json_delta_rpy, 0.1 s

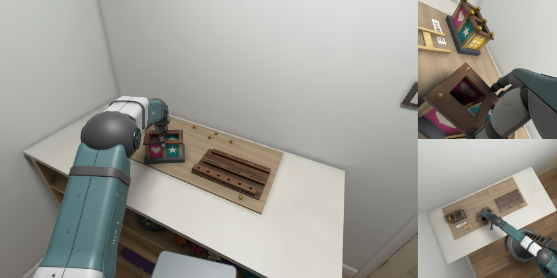R 194 -727 115, -9 -3 -100, 29 -96 1, 64, tips 15 -7 124, 15 99 125, 6 44 67. Base. Camera -120 5 724, 13 -78 -62, -98 -19 4

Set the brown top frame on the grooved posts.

{"arm": {"grip": 0.51}}
